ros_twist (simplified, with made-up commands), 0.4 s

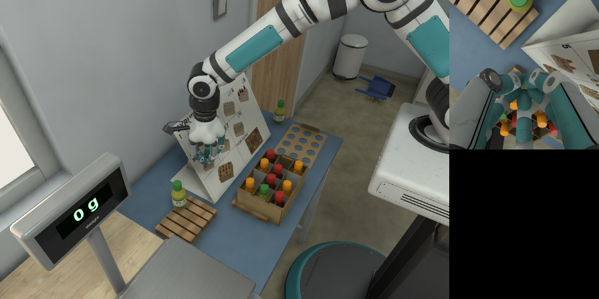R 587 271 219, 0 1 -100, -17 -99 -1, 8, tips 0 -13 147, 11 -4 147, 7 10 147, -7 10 148, -11 -4 147. Base. Camera 201 803 870, 38 -62 -69, -85 -53 1

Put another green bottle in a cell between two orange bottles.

twist: {linear: {x: 0.026, y: 0.029, z: -0.026}, angular: {x: 0.00, y: 0.00, z: 0.00}}
gripper: {position: 0.018}
thumb: {thumb_x: 0.000, thumb_y: -0.024, thumb_z: 0.000}
index: {index_x: 0.026, index_y: -0.009, index_z: 0.001}
middle: {middle_x: 0.013, middle_y: 0.018, middle_z: 0.001}
ring: {ring_x: -0.016, ring_y: 0.022, ring_z: -0.001}
little: {little_x: -0.026, little_y: -0.009, little_z: 0.000}
cmd_vel: {linear: {x: 0.000, y: 0.000}, angular: {z: 0.000}}
